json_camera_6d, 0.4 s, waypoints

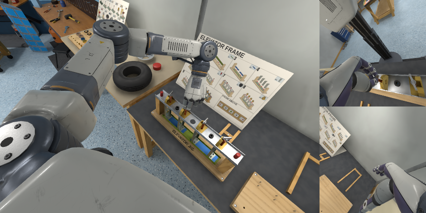R 580 133 84, 0 62 79, 56 -65 51, 96, tips 15 -12 123, 21 106 124, 4 106 125, -13 107 122, -28 104 102. L 120 -6 609, 1 61 79, 29 -76 59, 0, tips 17 -41 123, 23 -57 125, 6 -54 124, -10 -43 56, -22 -41 51. Base. Camera 705, 0 -62 -79
{"right": {"position": [0.580, 0.133, 0.084], "rotation": [-0.829, -0.440, 0.345, 0.559, -0.653, 0.511], "gripper": 0.096, "thumb": [0.015, -0.012, 0.123], "index": [0.021, 0.106, 0.124], "middle": [0.004, 0.106, 0.125], "ring": [-0.013, 0.107, 0.122], "little": [-0.028, 0.104, 0.102]}, "left": {"position": [0.120, -0.006, 0.609], "rotation": [-0.958, -0.223, 0.181, 0.287, -0.757, 0.587], "gripper": 0.000, "thumb": [0.017, -0.041, 0.123], "index": [0.023, -0.057, 0.125], "middle": [0.006, -0.054, 0.124], "ring": [-0.010, -0.043, 0.056], "little": [-0.022, -0.041, 0.051]}, "base": [0.000, 0.000, 0.000]}

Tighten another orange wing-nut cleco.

{"right": {"position": [0.580, 0.135, 0.084], "rotation": [-0.829, -0.440, 0.344, 0.559, -0.653, 0.511], "gripper": 0.096, "thumb": [0.015, -0.012, 0.123], "index": [0.021, 0.106, 0.124], "middle": [0.004, 0.106, 0.125], "ring": [-0.013, 0.107, 0.122], "little": [-0.028, 0.104, 0.102]}, "left": {"position": [0.119, -0.006, 0.610], "rotation": [-0.534, -0.667, 0.519, 0.845, -0.425, 0.324], "gripper": 0.003, "thumb": [0.017, -0.038, 0.123], "index": [0.023, -0.060, 0.125], "middle": [0.006, -0.056, 0.124], "ring": [-0.010, -0.043, 0.056], "little": [-0.022, -0.042, 0.052]}, "base": [0.000, 0.000, 0.000]}
